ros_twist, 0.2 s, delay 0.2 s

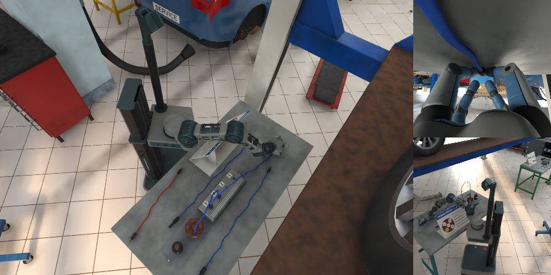R 787 -9 19, 61 50 -61, -11 82 56, 26, tips 0 -22 158, 23 0 158, 0 22 158, -22 0 157. Base. Camera 264 -809 1363, 1 52 -86, 100 6 4

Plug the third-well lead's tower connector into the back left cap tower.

twist: {linear: {x: -0.001, y: 0.000, z: -0.007}, angular: {x: 0.00, y: 0.00, z: 0.00}}
gripper: {position: 0.000}
thumb: {thumb_x: 0.000, thumb_y: 0.073, thumb_z: -0.049}
index: {index_x: -0.104, index_y: 0.000, index_z: -0.081}
middle: {middle_x: 0.000, middle_y: -0.101, middle_z: -0.078}
ring: {ring_x: 0.100, ring_y: 0.000, ring_z: -0.077}
cmd_vel: {linear: {x: 0.000, y: 0.000}, angular: {z: 0.00}}
